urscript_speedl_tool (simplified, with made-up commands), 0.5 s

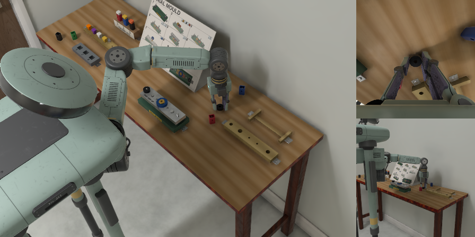R 39 1411 1251, -1 100 0, 98 1 20, 28. Base. Camera 1437, -7 76 64, 100 9 0

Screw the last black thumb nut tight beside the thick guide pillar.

speedl(in_tool([-0.006, -0.033, -0.088, 0.00, 0.00, -0.39]), a=5)
rq_move(255)
set_base([0.000, 0.000, 0.000])
